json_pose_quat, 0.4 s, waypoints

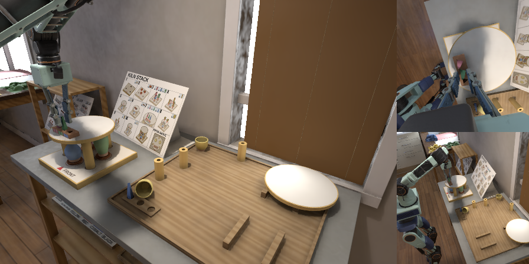R 416 284 204, 0 -1 -100, 100 4 0, 23. Base. Camera 52 -542 539, 73 52 -44, 59 -81 2
{"arm": {"position": [0.416, 0.284, 0.204], "rotation": [0.000, 0.693, 0.721, -0.003], "gripper": 0.023}, "base": [0.000, 0.000, 0.000]}

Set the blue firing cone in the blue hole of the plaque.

{"arm": {"position": [0.417, 0.264, 0.240]}}
